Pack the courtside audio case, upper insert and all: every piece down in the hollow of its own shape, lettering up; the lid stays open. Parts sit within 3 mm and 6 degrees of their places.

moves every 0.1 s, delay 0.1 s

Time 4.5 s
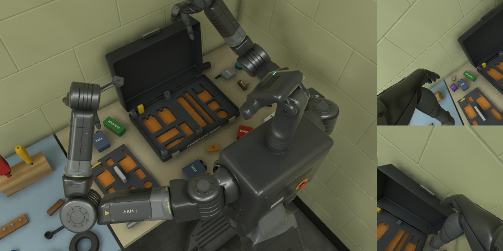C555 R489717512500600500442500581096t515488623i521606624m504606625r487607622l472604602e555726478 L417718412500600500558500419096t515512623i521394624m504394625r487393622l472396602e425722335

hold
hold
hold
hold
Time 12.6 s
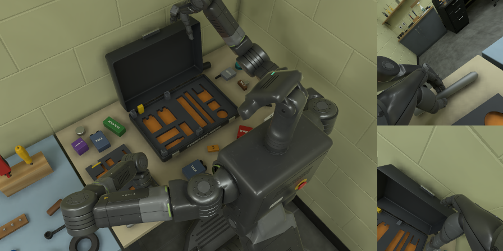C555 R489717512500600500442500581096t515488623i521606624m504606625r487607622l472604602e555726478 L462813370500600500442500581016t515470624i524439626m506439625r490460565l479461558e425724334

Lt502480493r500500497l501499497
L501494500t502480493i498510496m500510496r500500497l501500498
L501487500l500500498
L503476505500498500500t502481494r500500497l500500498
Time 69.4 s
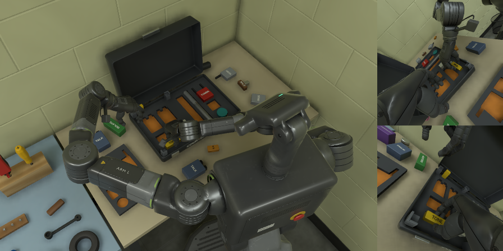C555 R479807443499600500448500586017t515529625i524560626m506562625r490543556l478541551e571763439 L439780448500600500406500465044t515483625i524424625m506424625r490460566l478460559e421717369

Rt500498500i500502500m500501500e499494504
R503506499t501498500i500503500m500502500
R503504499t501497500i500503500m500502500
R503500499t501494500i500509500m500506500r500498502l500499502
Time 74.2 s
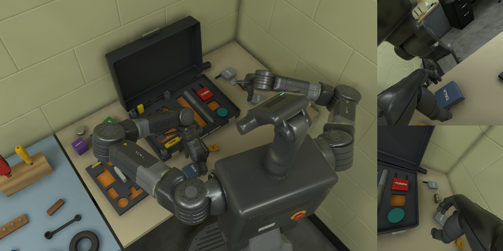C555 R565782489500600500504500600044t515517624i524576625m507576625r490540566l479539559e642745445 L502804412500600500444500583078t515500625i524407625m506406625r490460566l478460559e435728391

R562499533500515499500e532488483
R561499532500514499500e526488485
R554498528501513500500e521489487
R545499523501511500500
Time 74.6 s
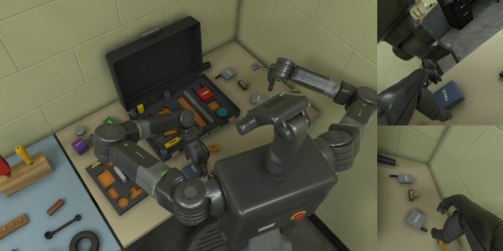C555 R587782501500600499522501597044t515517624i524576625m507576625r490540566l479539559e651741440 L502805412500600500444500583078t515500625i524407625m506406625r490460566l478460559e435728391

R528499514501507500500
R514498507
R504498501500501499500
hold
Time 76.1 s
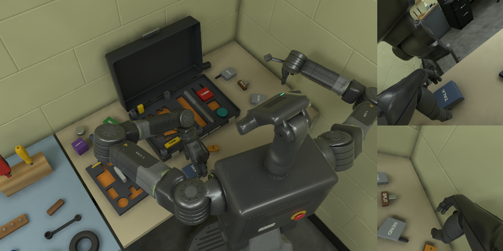C555 R600782508501600499533500594044t515517624i524576625m507576625r490540566l479539559e655739437 L501805412500600500444500583078t515500625i524407625m506406625r490460566l478460559e435728391

L498509499500500501500t500496500i500506500m500505500
L498510498i500506500m500505500
L499508498t500496500i500506500m500505500
Lt500496500i500506500m500505500
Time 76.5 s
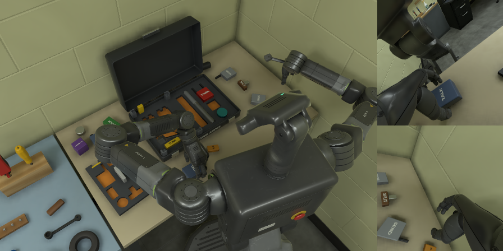C555 R600782508501600499533500594044t515517624i524576625m507576625r490540566l479539559e655739437 L501808412499600500444500583069t515496625i524413625m506411625r490460566l478460559e435730391

R499498498 Lt500496500i500505500m500505500
Lt500496500i500505500m500505500
Lt500496500i500505500m500505500
Lt500496500i500499500m500505500
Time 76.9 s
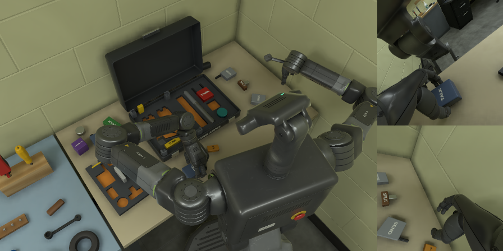C555 R600781508501600499533500594044t515517624i524576625m507576625r490540566l479539559e655739437 L501809412499600500444500583057t515491625i524420625m506419625r490460566l478460559e435730391

Lt500496500i500498500m500505500
Lt500501500m500505500
Lt500494500i500505500m500503500r500500499
Lt501485498i499509499m500506498r500500497l501500498
Lt501478497i499511499m500508498
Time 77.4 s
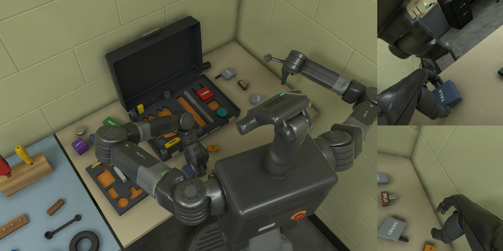C555 R600781508501600499533500594044t515517624i524576625m507576625r490540566l479539559e655739437 L501809412499600500444500583053t515490625i524421625m506422626r490460566l478460559e435730391

Lr500500497l501499497
L499496499t501479497i499511499m500512498r500500497
L499489500500499500500m500512497l501500498
L494479506500494500500r500500497l500500498
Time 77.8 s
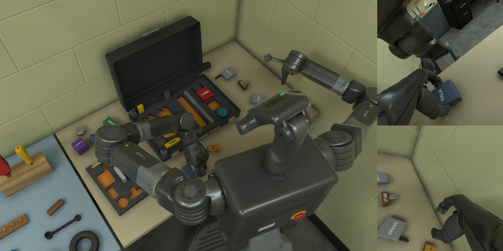C555 R600781508501600499533500594044t515517624i524576625m507576625r490540566l479539559e655739437 L501808412499600500444500583051t515488624i523422625m506422626r490460562l479460556e435730391

L487469514500487499500e489483489
L478464526500477500500m500511497r500499497l500500498e486479485
L469464539500468500500e484481480
L462471547500461500500r500499498l500499498e485488479
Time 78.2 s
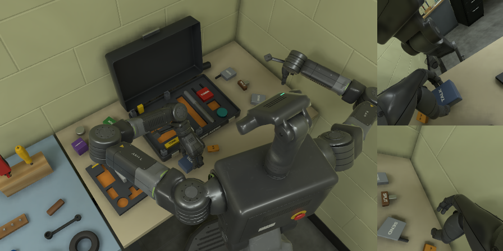C555 R600782508501600499533500594044t515517624i524576625m507576625r490540566l479539559e655739437 L495796420499600500426500568051t515488624i523422625m506422625r490459559l478460553e430722385

L459481551501458500500e489493483
L459492550501457500500e492498487
L459496551501457500500r500499499l500499499e496499494
L459501551500457500500e499501498
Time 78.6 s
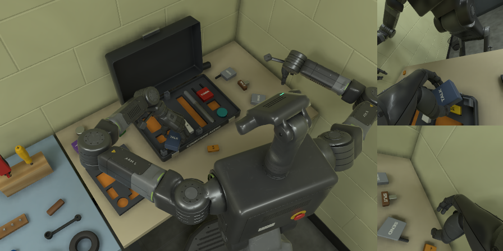C555 R600782508501600499533500594044t515517624i524576625m507576625r490540566l479539559e655739437 L478790441500600499401500514051t515488624i523422625m506422625r490459557l478459552e426721380

L460504551500458500500e502504503
L463511547501461500500r500499499e504506507
L469518540501466501500
L478520528501475501500
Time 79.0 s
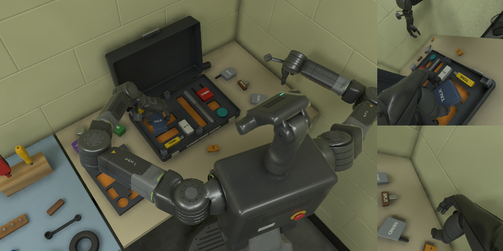C555 R600782508501600499533500594044t515517624i524576625m507576625r490540566l479539559e655739437 L463792459501600499407501463051t515488624i523422625m506422625r490458556l478458551e427722381

L488518516501486501500
L495513506501494501500
hold
hold
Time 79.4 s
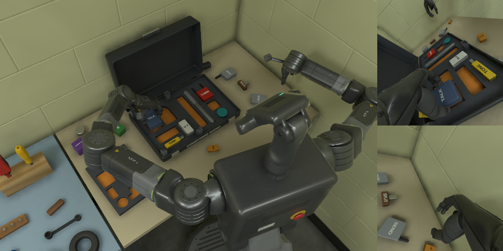C555 R600781508501600499533500594044t515517624i524576625m507576625r490540566l479539559e655739437 L457799468501600499419500442051t515488624i523422625m506422625r490457556l478458551e429726383

hold
hold
L501502499
R500499499 L502505499
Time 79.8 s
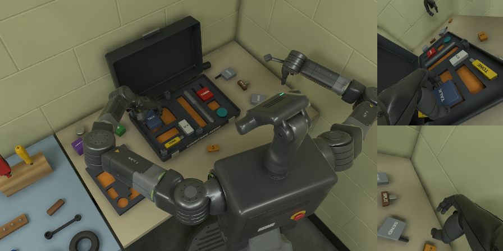C555 R600781508501600499533500594044t515517624i524576625m507576625r490540566l479539559e655739437 L457800468500600500419500442051t515488624i523422625m506422625r490457556l478458551e429726384

hold
hold
L500498499
hold
hold
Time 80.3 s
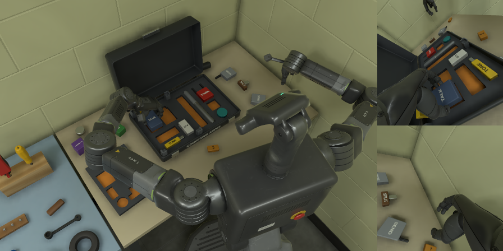C555 R600781508501600499533500594044t515517624i524576625m507576625r490540566l479539559e655739437 L457802468500600500419500442051t515488624i523422625m506422625r490457556l478458551e429727384

L500500499
L500502499
L500503499
L499504499
L500504499
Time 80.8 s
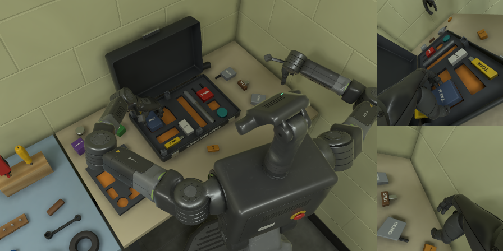C555 R600781508501600499533500594044t515517624i524576625m507576625r490540566l479539559e655739437 L457803468500600500419500442051t515488624i523422625m506422625r490457556l478458551e430728384

L500504499
L500504499t500478497i500510499
L500504499
L500503499
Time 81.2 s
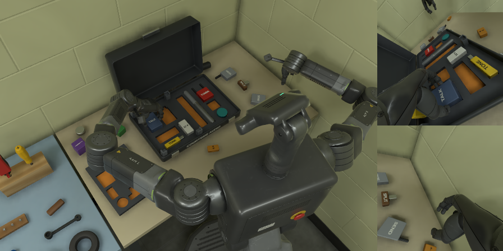C555 R600781508501600499533500594044t515517624i524576625m507576625r490540566l479539559e655739437 L457806468500600500419500442051t515488625i524422626m506422625r490457556l478458551e430730384

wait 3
L500500499t500489499i500505499m500506499
Lt501500500i500500501m500501500
Lt500501500i500499500m500499500
Lt500501500i500498500m500498500
L500499498t500501500i500498500m500498500
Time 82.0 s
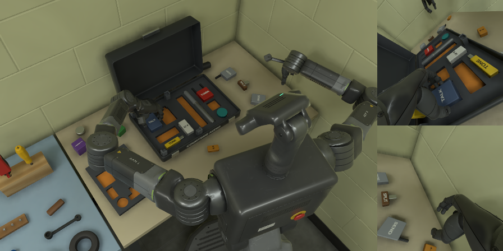C555 R600781508501600499533500594044t515517624i524576625m507576625r490540566l479539559e655739437 L457806468500600500419500442055t515491625i524421626m507421626r490457556l478458551e430730385

L500497498t500502500i500497500m500497500
L500491499t500504500i500494500m500494500r500500503l501502502
L500487499t500502500r500501504l500501502e499490501
L500486499t500499500r500502507l500501504
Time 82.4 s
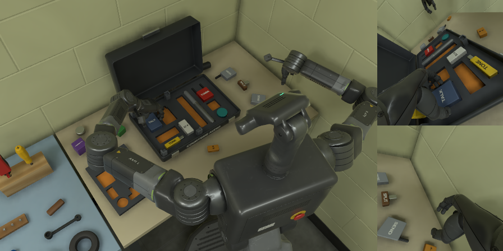C555 R600781508501600499533500594044t515517624i524576625m507576625r490540566l479539559e655739437 L457804468500600500419500442063t515493625i524415626m507415626r490458558l478459553e430728384

L499490499i499499500l500501503
L499495499r500500503l501502504
Lr500500502l501501503
L500498499r500500502l501501503
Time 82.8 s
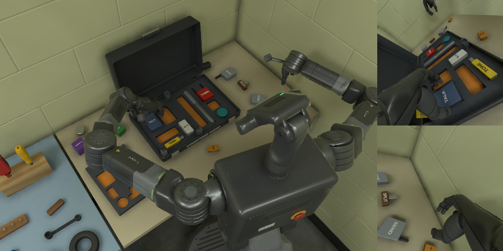C555 R600782508501600499533500594044t515517624i524576625m507576625r490540566l479539559e655738437 L457801468500600500419500442062t515492625i524414626m507414626r490459563l478461557e429726384

hold
Lr500501501l500500502
L498498498t500507500i500494500m500494500r500501501
L496495497t500508500i500492500m500492500
L487492493
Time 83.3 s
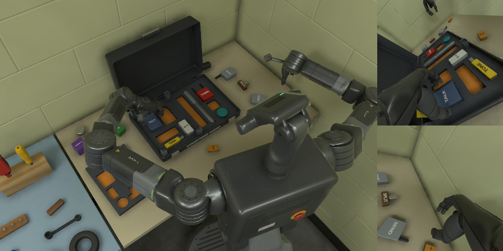C555 R600781508501600499533500594044t515517624i524576625m507576625r490540566l479539559e655738437 L456801467500600500419500442073t515497625i524409626m507409626r490460566l479461560e429726383

L475490487500499500500
L460491480
L449494475e487500478
L442498472e489501478
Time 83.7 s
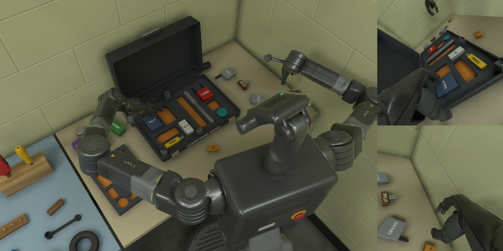C555 R600781508501600499533500594044t515517624i524576625m507576625r490540566l479539559e655739437 L442798460500600500419500441078t515500625i524406626m507407626r490460566l479461560e424725376

L441499472e492502480
L443500473500499500500e494504486
L443503473e497506491
L448507475500499500500e500508496
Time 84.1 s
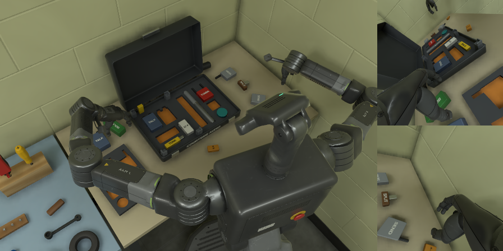C555 R600781508501600499533500594044t515517624i524576625m507576625r490540566l479539559e655739437 L418798449500600500420500440078t515500625i524406626m507407626r490460566l479461560e422727369

L458511479
L472515486
L485514492
L496509497
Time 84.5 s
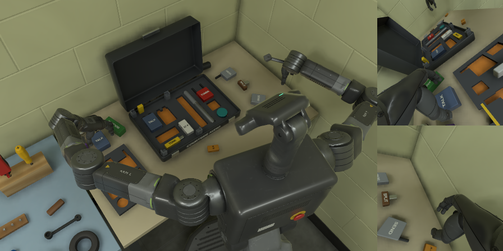C555 R600781508501600499533500594044t515517624i524576625m507576625r490540566l479539559e655739437 L405803443501600500420501440078t515500625i524406626m507407626r490460566l479461560e423731370

hold
hold
hold
hold
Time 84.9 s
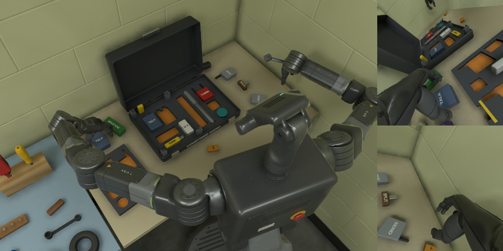C555 R600781508501600499533500594044t515517624i524576625m507576625r490540566l479539559e655739437 L404805443500600500420500440078t515500625i524406626m507407626r490460566l479461560e423732371

hold
hold
hold
L501498500
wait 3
L500505500t500496500i500503500m500505500
L500510501
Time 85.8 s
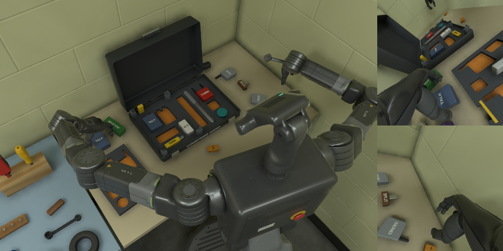C555 R600781508501600499533500594044t515517624i524576625m507576625r490540566l479539559e655739437 L404805443500600500420500440077t515499625i524407626m507408626r490460566l479461560e424733372

L500511501t500496500m500505500
L500508500t500496500i500503500m500505500
Lt500496500m500505500
Lt500496500m500505500
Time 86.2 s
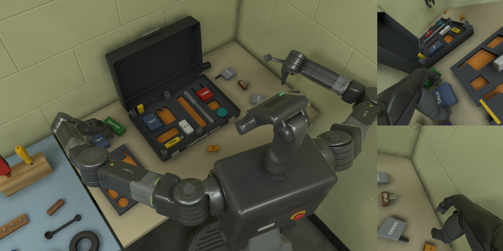C555 R600781508501600499533500594044t515517624i524576625m507576625r490540566l479539559e655739437 L404809444500600500420500440066t515494625i523411626m507415626r490460566l479461560e425736374

Lt500496500i500503500m500505500
Lt500496500m500505500
Lt500496500m500506500
Lt500496500i500503500m500506500
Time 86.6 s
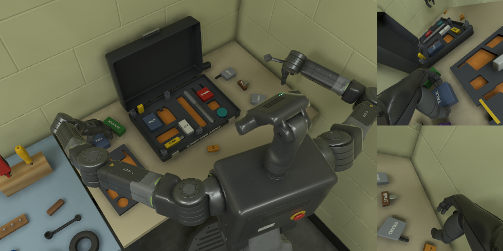C555 R600781508501600499533500594044t515517624i524576625m507576625r490540566l479539559e655739437 L404809443500600500420500440057t515489625i523414626m507421626r490460566l479461560e425735374

Lt500501500m500501500
Li500503500
Li500504499
hold
Li500505500
Li500505500
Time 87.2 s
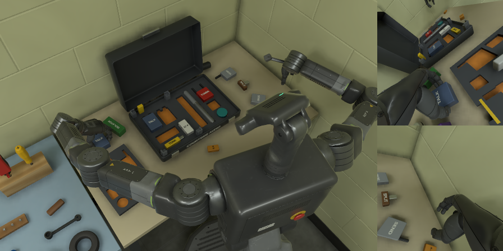C555 R600781508501600499533500594044t515517624i524576625m507576625r490540566l479539559e655739437 L404809443500600500420500440056t515491625i523420625m507421626r490460566l479461560e425735374

hold
Lt500496500i500501500m500503499
Lt501488499i500504499m499506498r500499498l500500498
Lt501480498i499508499m499509498r500500497l501500497
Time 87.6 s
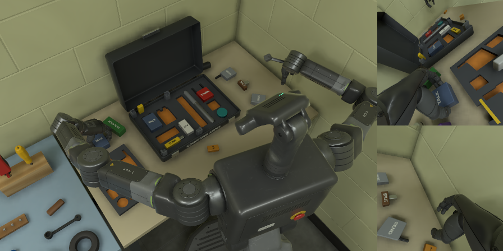C555 R600781508501600499533500594044t515517624i524576625m507576625r490540566l479539559e655739437 L404809443500600500420500440054t515491625i524422625m507422625r490460566l479461560e425735374

Lt501479498i499509499m499510498r500500497
L501499499t501478497i499511498m500512497r500500497l501499497
L501498499r500500497
L502491500r500500497l500500498
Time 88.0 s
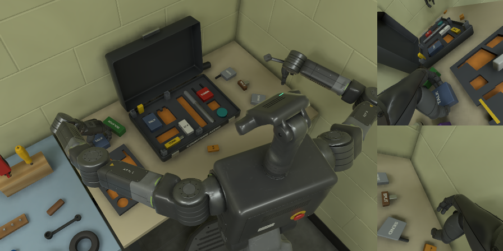C555 R600781508501600499533500594044t515517624i524576625m507576625r490540566l479539559e655739437 L404809443500600500420500440051t515489624i523423625m506423625r490460562l479460556e425735374

L505481501i499510499r500500497l500500498
L516469507500500500500
L530461513r500499497l500499498e491472488
L546457520
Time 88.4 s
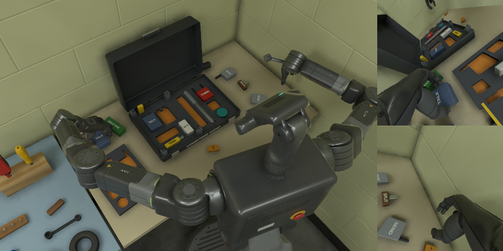C555 R600781508501600499533500594044t515517624i524576625m507576625r490540566l479539559e655739437 L408801445500600500420500440051t515489624i523423625m506423625r491460559l479460553e422728370

L557461525500501500500
L564473528r499499499l500499499
L566485529e507488518
L566494529
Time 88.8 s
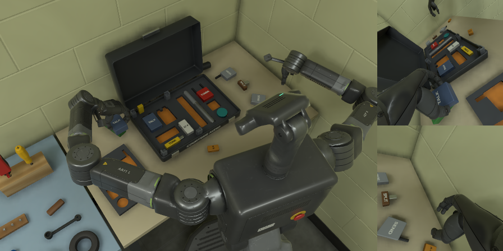C555 R600781508501600499533500594044t515517624i524576625m507576625r490540566l479539559e655739437 L431788456500600500419500441051t515489624i523423625m506423625r490459557l478459552e423721372

L565497529r500498499l500499499
L564503528e517500530
L564508527501501500500e521501534
L555517523e523505534
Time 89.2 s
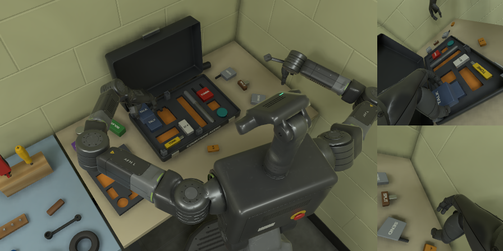C555 R600782508501600499533500594044t515517624i524576625m507576625r490540566l479539559e655739437 L458789469500600499419500441051t515489624i523423625m506423625r490457556l478458551e430720385

L544523519
L527524511
L512518505
L502509500
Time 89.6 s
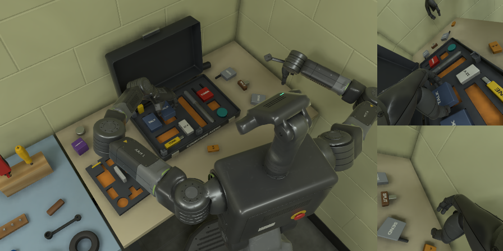C555 R600782508501600499533500594044t515517624i524576625m507576625r490540566l479539559e655739437 L474797476500600499419499442051t515489624i523423625m506423625r490457556l478458551e436724393

hold
L499498499
hold
hold
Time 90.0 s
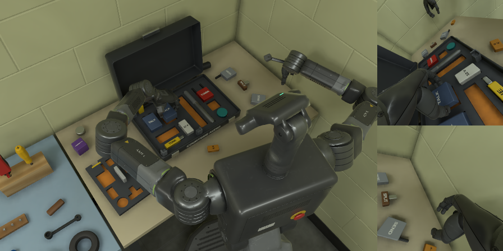C555 R600781508501600499533500594044t515517624i524576625m507576625r490540566l479539559e655739437 L474800476500600500419500441051t515489624i523423625m506423625r490457556l478458551e436726393

L499502499
L498505500500501500500
L498504500
L499501499
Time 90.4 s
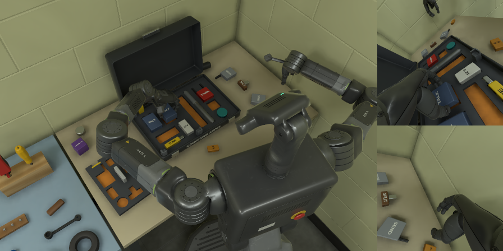C555 R600782508501600499533500594044t515517624i524576625m507576625r490540566l479539559e655739437 L474802476500600500418500442051t515489624i523423625m506423625r490457556l478458551e437727394

hold
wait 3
L499498499
hold
L499498499
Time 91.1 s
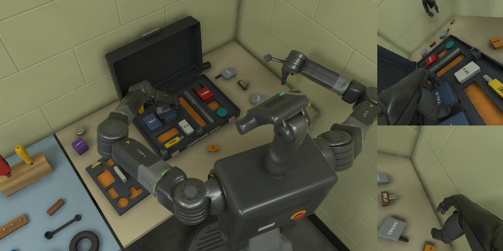C555 R600782508501600499533500594044t515517624i524576625m507576625r490540566l479539559e655739437 L474802476500600500418500442051t515489624i523423625m506423625r490457556l478458551e437727394

L499498498
hold
hold
Lt500479497m500511498
L500499499
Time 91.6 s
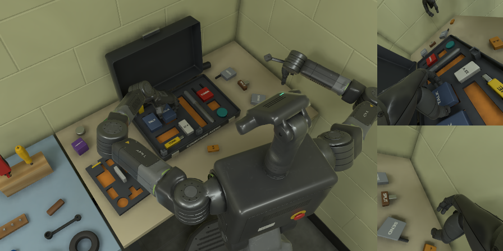C555 R600781508501600499533500594044t515517624i524576625m507576625r490540566l479539559e655739437 L474802476500600500418500442051t515489624i523423625m506423625r490457556l478458551e437727394

L500502499
L500504499
L500504499
L500503499
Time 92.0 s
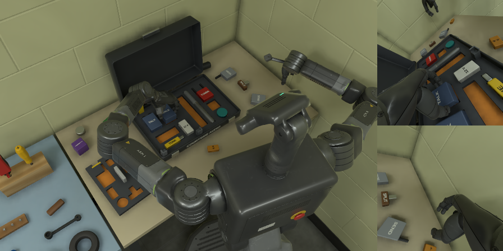C555 R600782508501600499533500594044t515517624i524576625m507576625r490540566l479539559e655739437 L474803476500600500419500442051t514489624i523423625m507423626r490457556l478458551e437728394

L500504499
L500504499
L500504498
L499503498
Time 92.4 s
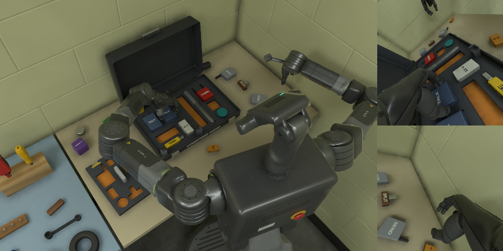C555 R600781508501600499533500594044t515517624i524576625m507576625r490540566l479539559e655739437 L474806476500600500418500442051t515489624i523423625m507423626r490457556l478458551e438730394

L499501499
hold
L500498499
hold
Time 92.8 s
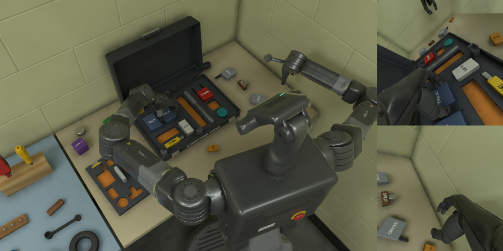C555 R600781508501600499533500594044t515517624i524576625m507576625r490540566l479539559e655739437 L474806476500600500419500442051t515489624i523423625m507423626r490457556l478458551e438730394

hold
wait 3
L499500499t501486498i500507499m500507498
Lt500497500i500502500m500502500
Lt500501500i500499500m500499500
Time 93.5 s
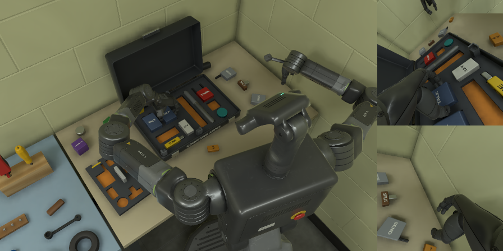C555 R600781508501600499533500594044t515517624i524576625m507576625r490540566l479539559e655739437 L474806476500600500419500442051t515489624i524423625m507423626r490457556l478458551e438730394

Lt500501500i500498500m500498500
L500498499t500501500i500498500m500498500
L500496499t500502500i500497500m500497500
L500491499t499504500i500494500m500493500r500501502l500501501
L499487499t500503500r500504504l501502505
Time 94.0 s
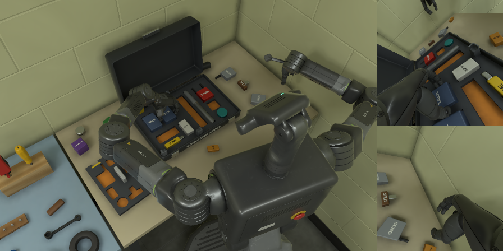C555 R600782508501600499533500594044t515517624i524576625m507576625r490540566l479539559e655739437 L474806476500600500418500442058t515493624i524420625m507419626r490457556l478458551e438730394

L499487499t500501500r500501505l500501503
L500491498t500497500r500501503l501502505
L500495498t500497500i500499500r500499504l500500503
L500497499
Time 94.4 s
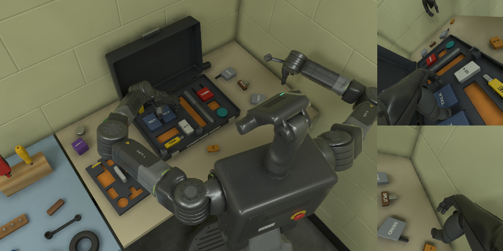C555 R600781508501600499533500594044t515517624i524576625m507576625r490540566l479539559e655739437 L474801476500600500418500442063t515493624i524415625m507414626r490459561l478460556e437728393

Lr500499503l500500502
Lr500500502
hold
L499497497r500501501l501501501
